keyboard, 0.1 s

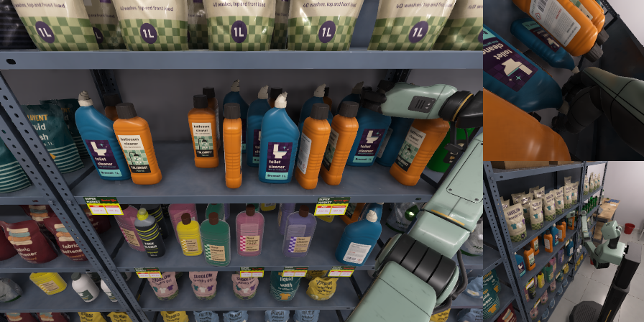R 413 131 589, 8 -4 100, -100 0 8, 53, tips 20 21 149, 31 95 149, 8 91 149, -13 48 77. Base. Head 0 31. Camera 1512, 0 52 85, 100 0 0

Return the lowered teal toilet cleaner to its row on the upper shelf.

> x2 index 0 -2 1
